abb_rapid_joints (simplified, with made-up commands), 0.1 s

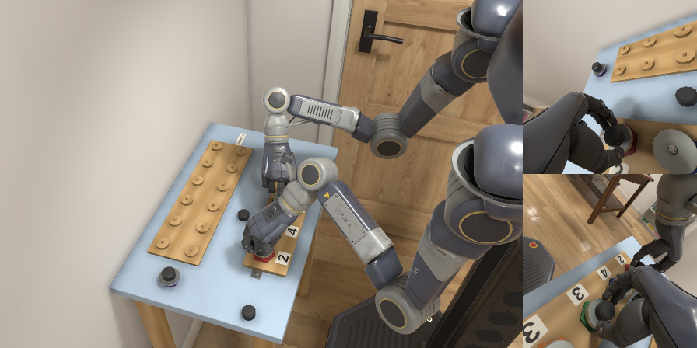R joints 2 30 -13 74 45 -106 -89, 444 -62 58, 0 0 -100, -34 94 0, 32, tips 15 23 124, 24 70 126, 6 70 125, -10 40 66, -21 39 59. L joints -2 11 -34 99 -29 -96 67, 443 105 53, 0 0 -100, -79 -61 0, 32, tips 15 -23 124, 24 -71 125, 7 -70 126, -10 -40 66, -21 -39 59. Torso joints 646. Base. Camera 257 710 935, 21 -67 -72, -95 -30 0
T_ROB_R: MoveAbsJ [2.1,30.0,-13.0,74.3,44.7,-106.2,-89.0], v10, fine, tool0;
T_ROB_R: g_MoveTo 31.7;
T_ROB_R: Set_thumb [14.5,23.3,124.4];
T_ROB_R: Set_index [24.0,69.9,125.7];
T_ROB_R: Set_middle [5.9,70.0,125.3];
T_ROB_R: Set_ring [-9.6,40.0,65.7];
T_ROB_R: Set_little [-21.4,38.8,59.3];
T_ROB_L: MoveAbsJ [-2.4,11.2,-33.5,98.9,-29.2,-95.8,67.4], v10, fine, tool0;
T_ROB_L: g_MoveTo 32.1;
T_ROB_L: Set_thumb [15.3,-23.2,124.4];
T_ROB_L: Set_index [23.8,-70.6,125.5];
T_ROB_L: Set_middle [6.7,-70.0,125.7];
T_ROB_L: Set_ring [-9.7,-40.1,65.8];
T_ROB_L: Set_little [-21.3,-38.9,59.2];
Set_torso [645.8];
Set_base [0.0,0.0,0.0];

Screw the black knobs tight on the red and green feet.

T_ROB_R: MoveAbsJ [0.9,37.1,-17.8,64.5,46.8,-113.1,-104.8], v400, fine, tool0;
T_ROB_R: g_MoveTo 31.9;
T_ROB_R: Set_thumb [14.7,24.0,124.4];
T_ROB_R: Set_index [24.0,69.9,125.8];
T_ROB_R: Set_middle [5.9,69.8,125.3];
T_ROB_R: Set_ring [-9.6,40.2,66.3];
T_ROB_R: Set_little [-21.2,38.8,59.3];
T_ROB_L: MoveAbsJ [-9.4,19.2,-31.1,90.3,-28.7,-109.8,88.4], v400, fine, tool0;
T_ROB_L: g_MoveTo 32.2;
T_ROB_L: Set_thumb [15.0,-23.5,124.4];
T_ROB_L: Set_middle [6.7,-70.1,125.6];
T_ROB_L: Set_ring [-9.8,-40.0,65.3];
T_ROB_L: Set_little [-21.1,-38.8,59.1];
